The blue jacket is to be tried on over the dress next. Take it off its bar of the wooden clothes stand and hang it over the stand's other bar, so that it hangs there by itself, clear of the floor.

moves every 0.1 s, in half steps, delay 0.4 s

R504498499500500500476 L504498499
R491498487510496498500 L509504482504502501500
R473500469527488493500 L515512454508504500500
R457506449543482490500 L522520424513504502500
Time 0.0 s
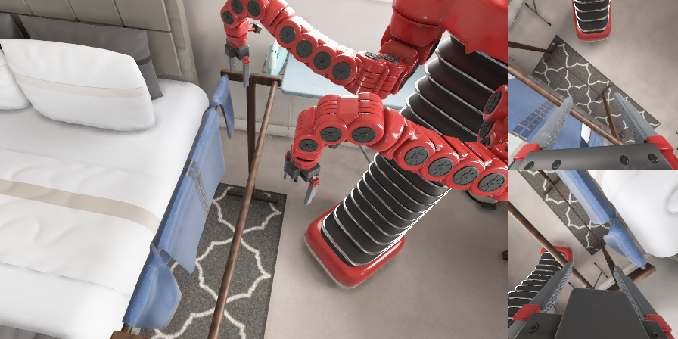C556 R485681470500600500444500583080e526619444 L529681354500600500556500417080e577618344

R448514433551478490500e463534387 L527524407515504503500
R446520425554480493500e470538379 L529524400517506505500
R448520421555480499500 L534522404515506505500
R449514418554484508500 L538516405514508507500
R450512412550486515500 L543514406512506508500
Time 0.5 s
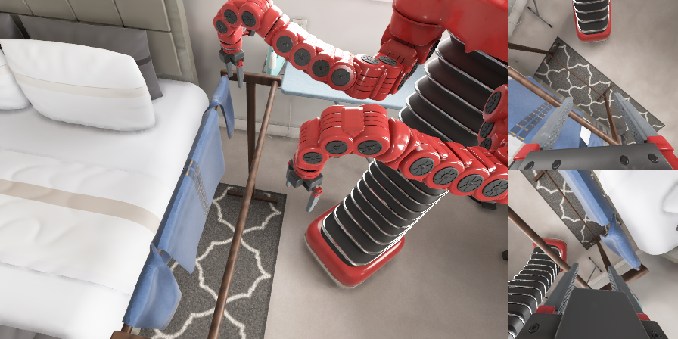C556 R480681466504599514439491579056e523621437 L530683347500600504554504416080e579620340

R449512406545488522500 L545514406512506508500
R452516401542490526500 L547512405510506508500
R458532408536490530500e532530396 L550510404507506507500
R462554420531488533500e539540411 L553508406505506507500e554496434
R464558419521484537500e548556425 L557504407503506506500e559480437
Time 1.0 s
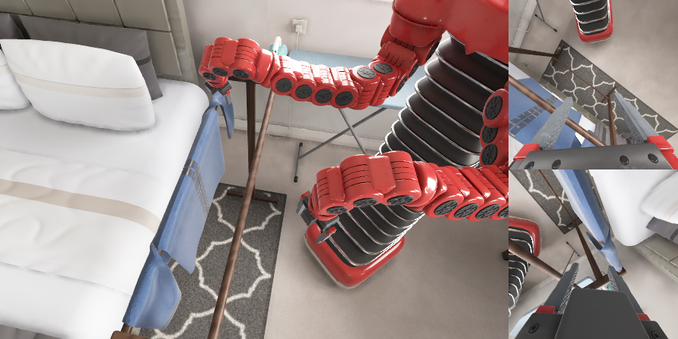C556 R470685450499588548432464564056e519631414 L537687328496599514550514415080e587627324

R464550411512478540500e555592440 L562502410501506506500e560480441
R460538412505472544500 L566502412499506506500
R454530423499464547500 L567498414497508507500
R456528433490456543500 L556498430
R456522433482448534500 L539498458
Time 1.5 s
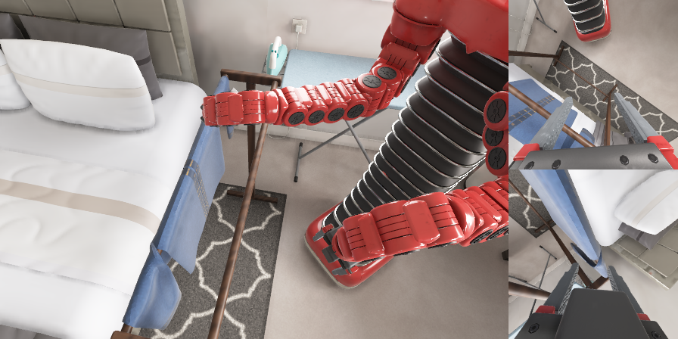C556 R461693433479572566437438548056e524641396 L546689309492598519546521414080e598629311

R466516419478442523500
R479518402480440512500
R493526391483442505500
R503534383484444501500 L500498502
R507542391482442500500
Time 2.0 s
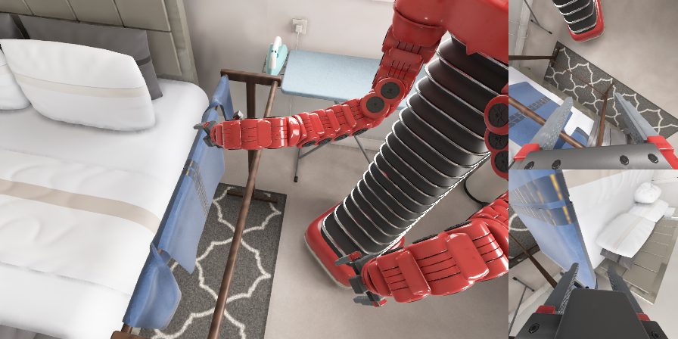C556 R452699418444565552446424536056e536665396 L556690295489598519542521412080e608629302

R505544403479440498500
R499540433472436501500e493548607
R492528469462434505500
R491514498463446507500
R494502509473464507500
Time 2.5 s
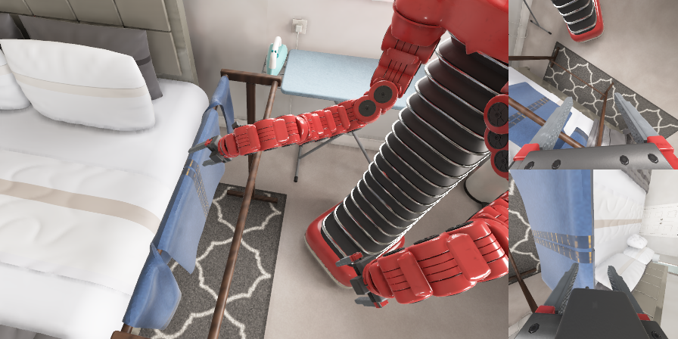C556 R451705396428567520437425522056e539677407 L557690295490598519542521412080e609629302

hold
hold
hold
hold
hold
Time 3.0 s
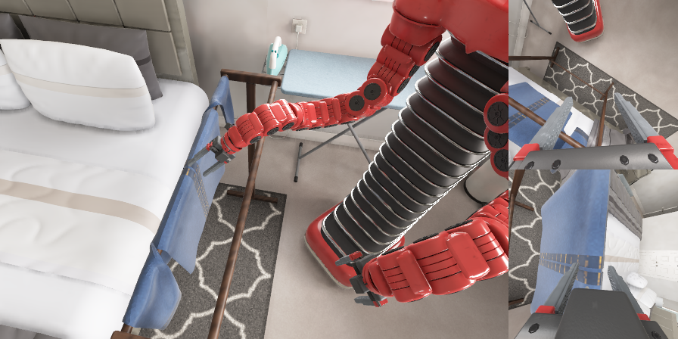C556 R450710390426564481433427513056e538686429 L556689295490598518542521412080e609629302

hold
hold
R503494506 L505496503
L505496503
hold
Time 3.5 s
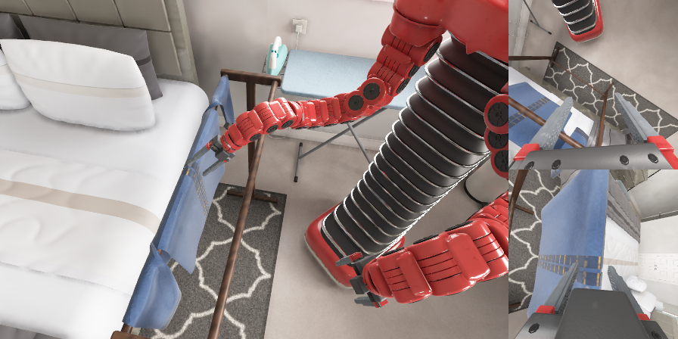C556 R450710390426563479433427513056e538687432 L556689295490598518542521412080e609629302

R501496504
hold
hold
hold
R479522498
R458544496
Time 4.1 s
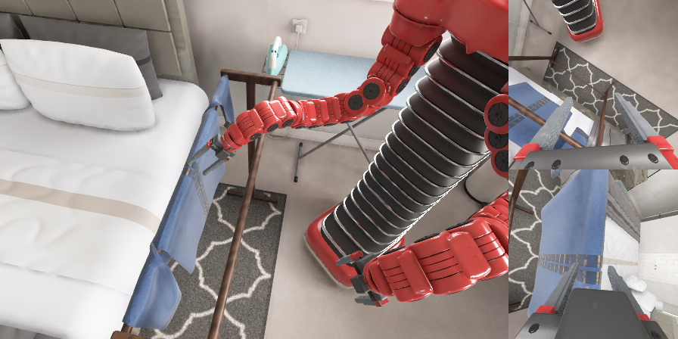C556 R450710391426563479433427513056e538687432 L557689295490598518542521412080e609629302

R455562497
R463562499
R467562507 L502498502
R461558510
R451554512
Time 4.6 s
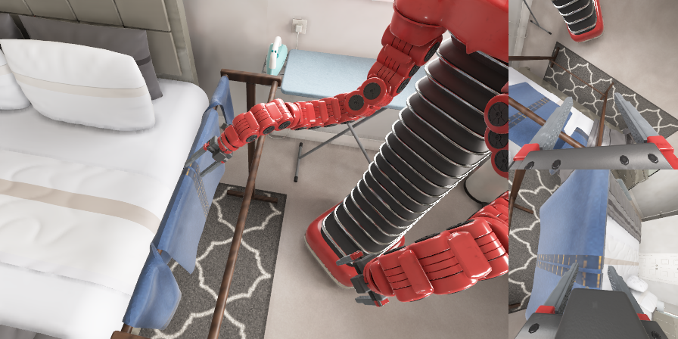C556 R446713390426564478433427513056e537687431 L557689295490598518542521412080e609629302

R447556512
R455550509
R465538509
R469510508
R467484509500500500490
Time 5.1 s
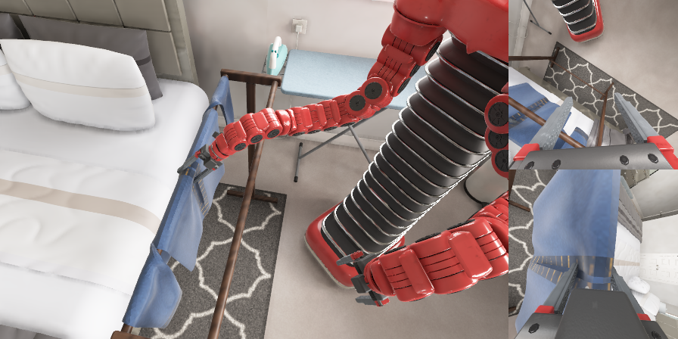C556 R438724391426563478434426513057e535689426 L557689295490598518542521412080e609629302

R471470508500500500490
R479462506498500500490
R505462503498500500490
R526456499
R542442496
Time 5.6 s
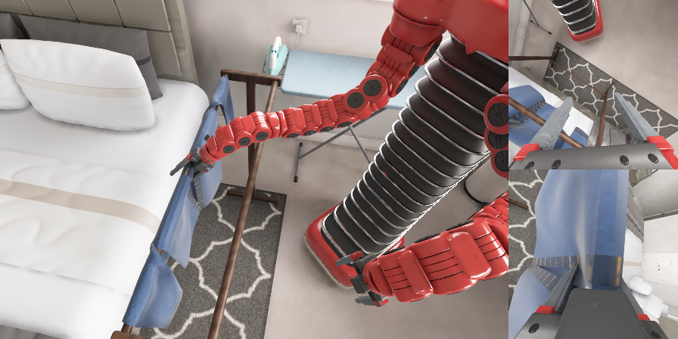C556 R430729393426564479433427513056e530687422 L557689295490598518542521412080e609629302

R549436490
R540446494
R528462499
R522486498500500500500
R524504497
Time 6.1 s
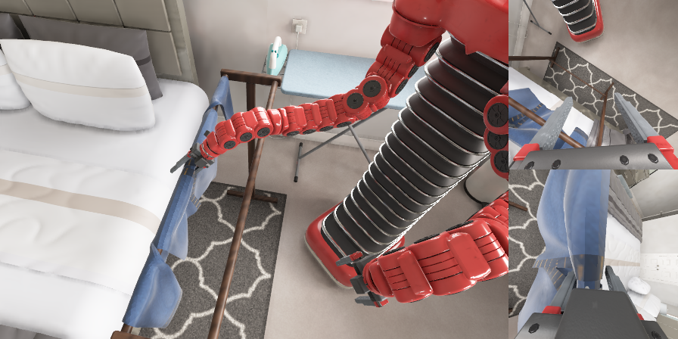C556 R432723392426563478433427514046e530685424 L557689295490598519542521412080e609629302

R522514498
R518520498
R502524502
R487528505 L502498502
R475532507
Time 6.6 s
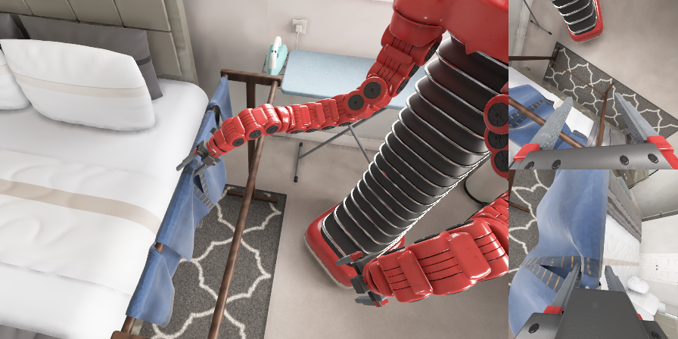C556 R438719391426563478433427513044e533686427 L557689295490598519542521412080e609629302

R471534506500500500492
R473528505
R479518506500500500490
R483506507500500498490
R487502507502500498492
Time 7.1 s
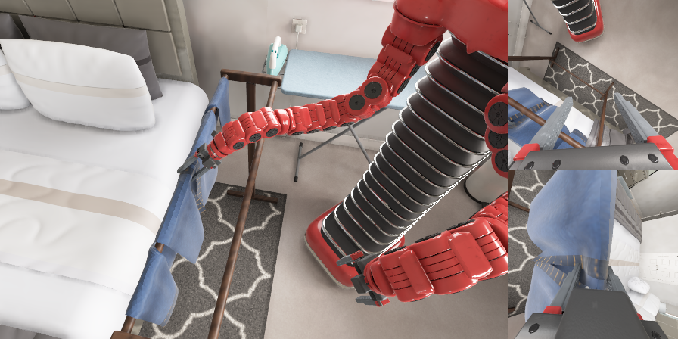C556 R437723392426563478434426514045e534688426 L557689295490598518542521412080e609629302

R491500504
hold
hold
hold
hold
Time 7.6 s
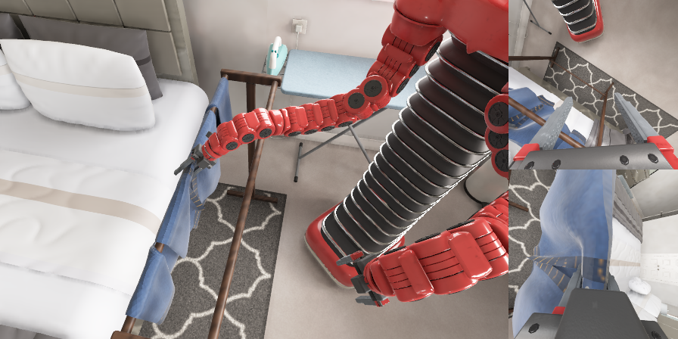C556 R433725392426564478433427514031e531686424 L557689295490598518542521412080e609629302

hold
hold
hold
hold
hold
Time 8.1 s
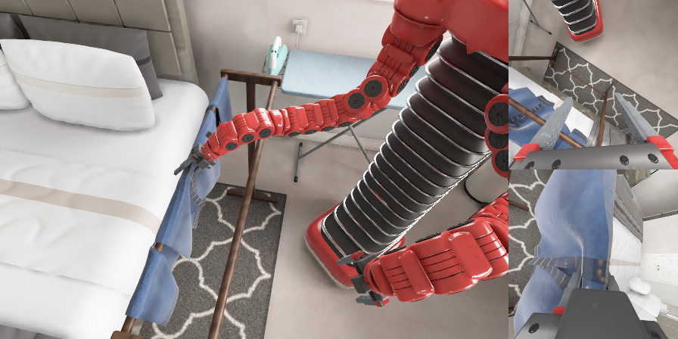C556 R433725392426564478433427513031e531686423 L557689295490598518542521412080e609629302

hold
hold
hold
hold
hold
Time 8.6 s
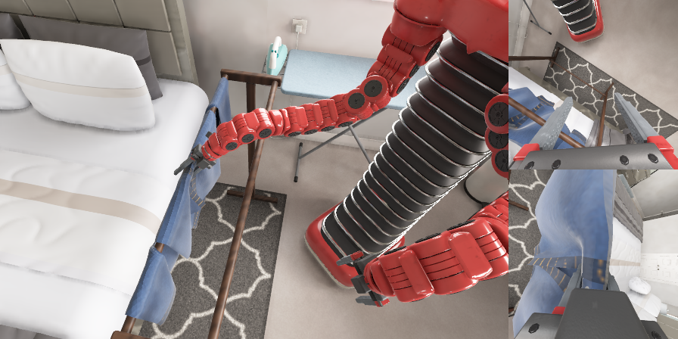C556 R433725392426564478433427513031e531686423 L557689295490598518542521412080e609629302

hold
hold
hold
hold
hold
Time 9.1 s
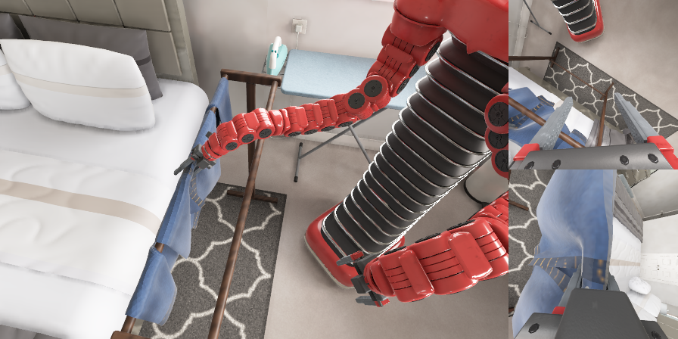C556 R433725392426564479433427513031e531686423 L557689295490598518542521412080e609629302

hold
hold
hold
hold
hold
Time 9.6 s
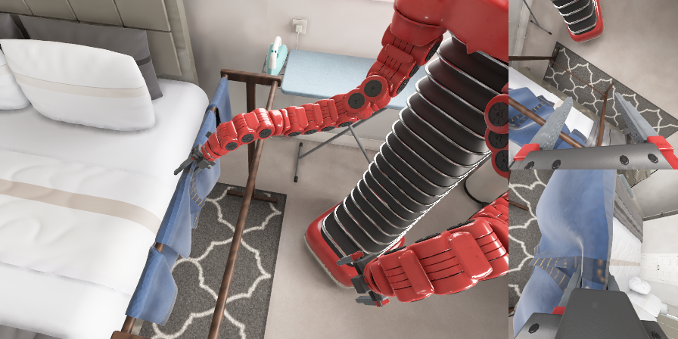C556 R433725392426564479433427513031e531686423 L557689295490598518542521412080e609629302

hold
R508486500500500500496
R520474498
R532462496
R542452494
R546450493
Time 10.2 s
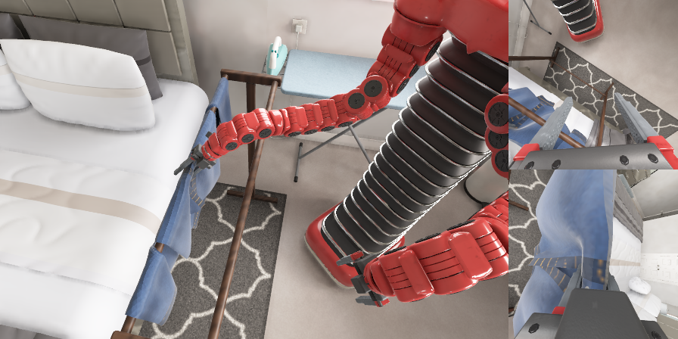C556 R433725392426564479433427513031e531686423 L557689295490598518542521412080e609629302

R544452493
R534462495
R524470497
R520472498498500502500
R516474499
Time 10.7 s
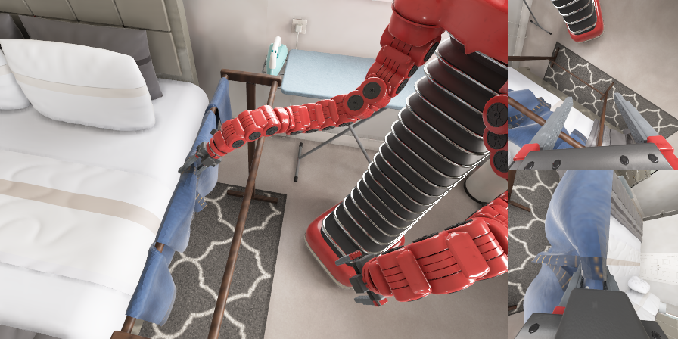C556 R438719391426564479433427513031e533687426 L557689296490598518542521412080e609629302

R514478499
R511482502498500502496
R507488503
R504494501500500500496
R506494501
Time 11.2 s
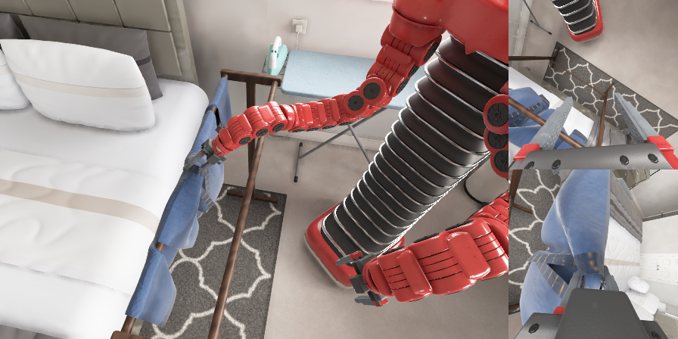C556 R443715390426564478433427513029e535686428 L557689295490598518542521412080e609629302

R506494501500500500496
R508492500
R507494503500500500496
R508494500
R507494503500500500496
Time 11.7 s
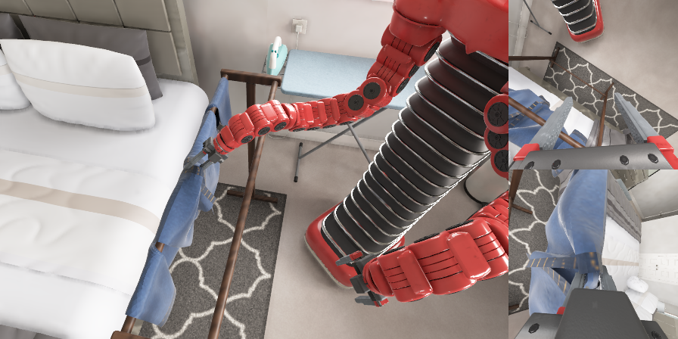C556 R444713390426564478433427513022e536686429 L557689295490598518542521412080e609629302

R508492500
R507492503500500500496
R506494501
R504496501500500500497
hold
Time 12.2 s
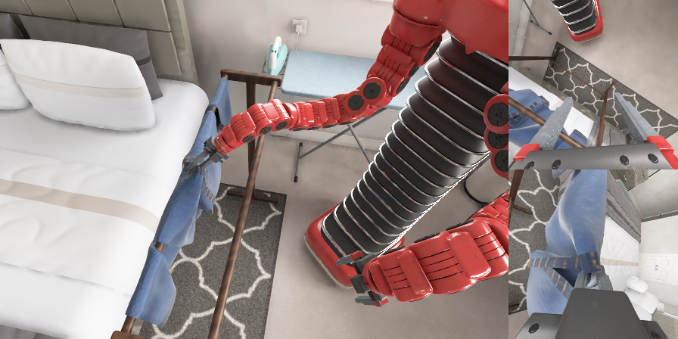C556 R445712390426564478433427513016e536686429 L557689295490598518542521412080e609629302

R502498502500500500497
hold
R501498504500502502497
hold
hold
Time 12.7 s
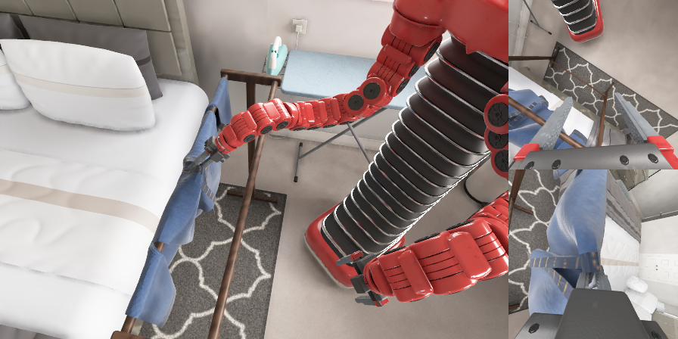C556 R446711390426564478433427513011e536686429 L557689295490598518542521412080e609629302

R498498502500500500500
R498498502500500500497
R498498502498500500506
R497500505498500500506
hold
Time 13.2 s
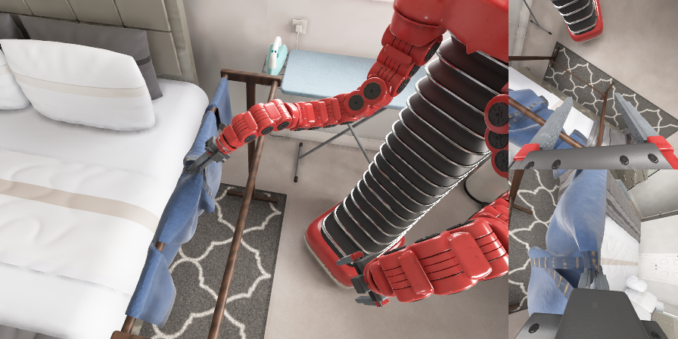C556 R446711390426564479433427513008e536686429 L557689295490598518542521412080e609629302

R499500504500500500500
hold
hold
hold
hold
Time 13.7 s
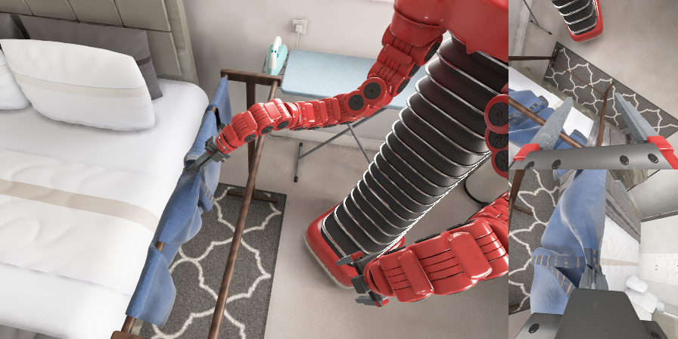C556 R446711390426564478433427514005e536686429 L557689295490598518542521412080e609629302

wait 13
R513494502498498500490 L480498520508516511500
R524486499496496501500e501504506 L454496538516532521500e485500487
R536480497494494503500e514504528 L433496552521548533500e478506484
R542474494493492504500e509502523 L424496558522552539500e475502485
R544472495493492504500e514504532 L422494560519554543500e471516487
R546470495492492502500e514504528 L423496562517554546500e468520492
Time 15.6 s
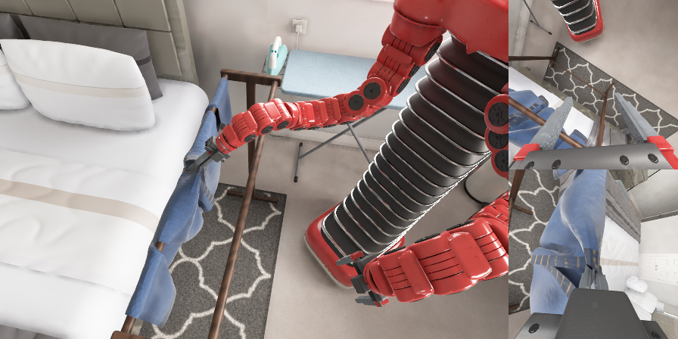C556 R446711390426564478433427513006e536686430 L557689296489598519541522411080e609629302

R546472495492492502500e513504526 L422496560514554548500e469528496
R546476495494492501500e516504528 L421494556510552553500e467530496
R544474495494492501500e510502518 L423494554505550554500e470538502
R544472493494492503500e514502522 L425496554501550555500e468538504
R544470495493492504500e507500513 L428502557497548556500e466550513
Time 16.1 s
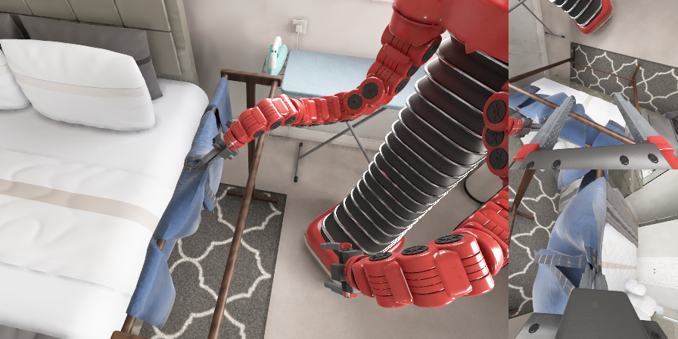C556 R453707389426561473434426514005e539687435 L542689306477590538502540408080e604631299

R544472493493492504500e514504520 L430506561492548554500
R532480498 L435512564488546553500
R520488498 L435514566482544554500
L434510560479540557500
L434506556477538560500
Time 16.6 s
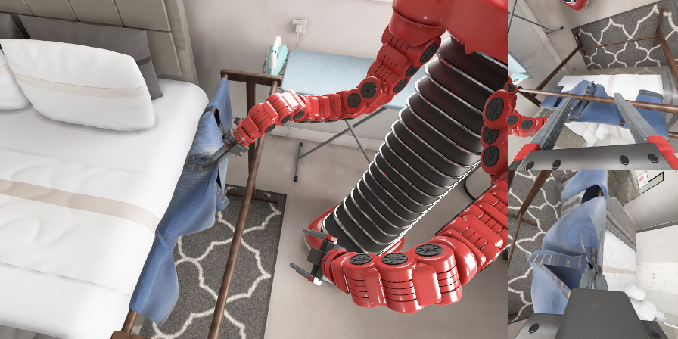C556 R461703388426559467435426513005e543688440 L527689317464577552457536417080e598637300

L430498550474534562500
L429496553471532561500
L430498559469528559500
L432502566466526556500
L435504572461522552500
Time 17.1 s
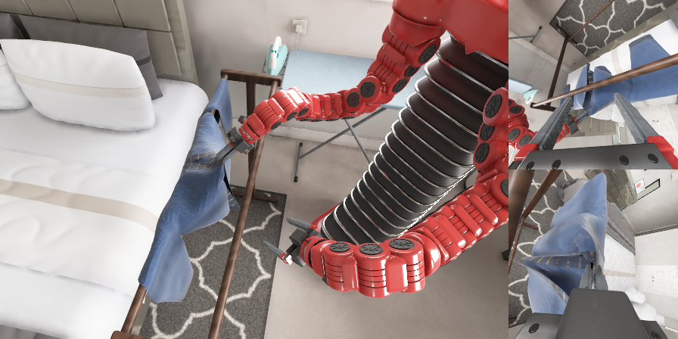C556 R465701387427558464435426513005e544688442 L513691328453568557426506433080e592652307

L435502572457518549500
L433500562450512547500e472542605
L430500550444506546500e475536613
L432504546439500543500
L431508542438494539500
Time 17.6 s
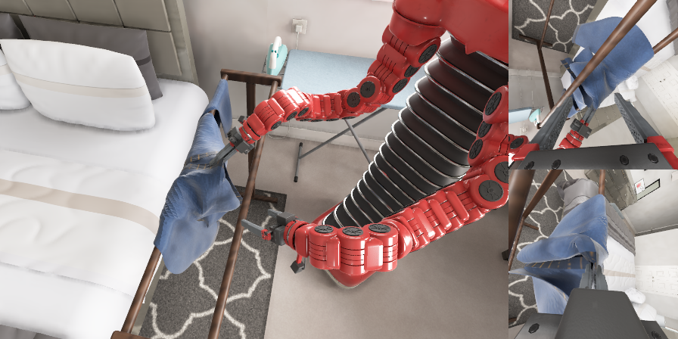C556 R465701387427558464435426513005e544688442 L499692340440559554420464452080e586663319

L435512554437492533500
L443516560436492527500
L455514570433492523500
L467516572436492519500
L480506555452492514500
